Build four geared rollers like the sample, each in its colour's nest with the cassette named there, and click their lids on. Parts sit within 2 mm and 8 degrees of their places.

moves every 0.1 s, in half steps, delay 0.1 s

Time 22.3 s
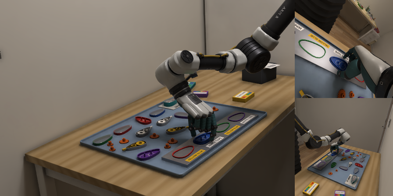C518 R531626536500600500575500433033t515514625i515580626m506543571r490541561l478540556e583576582

Rm500500503l500500502
R503494500m500500502r500499503
R503480500
R500464503r500501502l501499502
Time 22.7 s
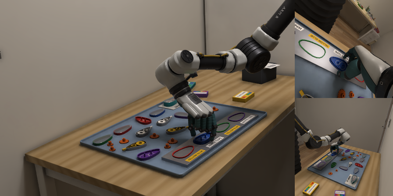C518 R531625536500600500575500433033t515514625i515580626m506543574r490539564l478540558e582576582

R490462513500512500500
R480468526500526500500t500501500i500499500
R462478547501544499500t500506499i500494499m500500499r500500499l500500499
R448482561500558500500t500501500i500499500m500500501r499500500l500500501
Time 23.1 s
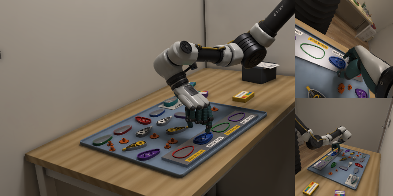C518 R527619541500600500562500422031t515515625i515578626m506543574r491540566l479539559e580572592

R438488574500568500500t500505499i500495499m500501500l500500499
R436490577500572500500t500499500i500501500m500500501r500500501l500500501
R433492580500574500500
R433496580500574503500
